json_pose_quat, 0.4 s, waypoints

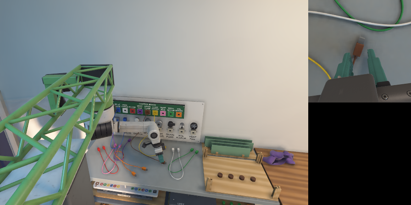R 626 -302 42, 1 -24 -97, -100 -5 0, 30. Base. Camera -387 -212 930, 91 -4 -42, -4 -100 0
{"arm": {"position": [0.626, -0.302, 0.042], "rotation": [0.085, 0.720, -0.683, 0.087], "gripper": 0.030}, "base": [0.000, 0.000, 0.000]}

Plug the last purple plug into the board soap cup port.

{"arm": {"position": [0.613, -0.235, 0.112], "rotation": [0.112, 0.727, -0.660, 0.152]}, "base": [0.001, 0.000, -0.001]}
